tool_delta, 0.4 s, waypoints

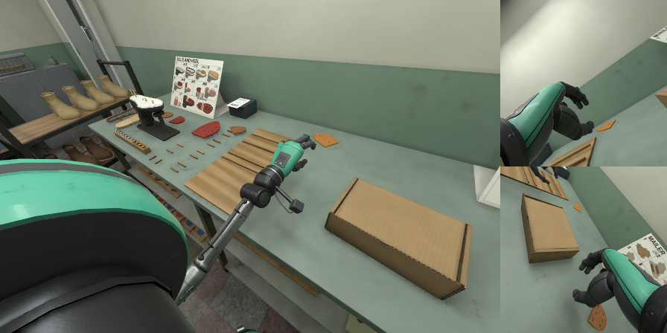R 470 341 85, 0 100 9, -4 -9 100, 42, tips 15 19 124, 24 75 125, 6 75 126, -10 40 66, -22 39 59. L 144 365 465, 61 47 64, -32 88 -34, 34, tips 15 -22 124, 24 -71 125, 6 -71 125, -10 -40 66, -21 -39 60. Base. Head 41 35. Camera 484, -5 65 76, 100 8 0

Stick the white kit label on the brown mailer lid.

R499498511500500500501t500501500i500501500m500501500r500500499l500500499 L501509506500500500501t500501500r500500500l500500500 B500500500
